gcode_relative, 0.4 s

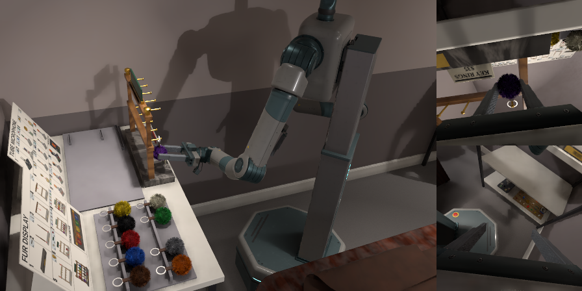R 260 -65 741, 24 55 -80, 96 -22 14, 128. L 555 425 896, 65 72 26, -74 67 0, 55. Base. Camera -236 1556 1828, 35 -76 -54, -90 -44 5

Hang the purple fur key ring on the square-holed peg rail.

T2 G91 G1 X3.7 Y4.1 Z-7.0 A0.0 B0.0 C0.0 S45.0
